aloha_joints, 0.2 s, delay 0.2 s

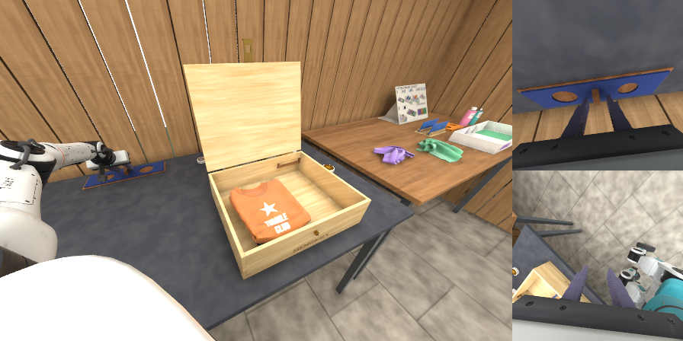R joints 114 65 -82 128 -69 92 -31, 356 -210 1042, 18 18 -97, -97 -12 -21, 46. L joints 97 84 -140 35 -58 24 7, 331 948 841, 35 60 -72, -87 50 0, 42. Torso joints 313. Base. Head 35 35. Camera 142 50 1300, 67 47 -57, 57 -82 0
[1.694, 1.459, -2.437, 0.607, -1.008, 0.422, 0.126, 0.33, 1.983, 1.135, -1.431, 2.241, -1.202, 1.613, -0.545, 0.36, 0.313, 0.000, 0.000, 0.000, 0.612, 0.611]

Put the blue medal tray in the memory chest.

[1.436, 1.381, -2.338, 0.481, -0.701, 0.391, -0.048, 0.33, 1.982, 1.135, -1.430, 2.240, -1.201, 1.613, -0.546, 0.36, 0.313, 0.000, 0.000, 0.000, 0.612, 0.611]
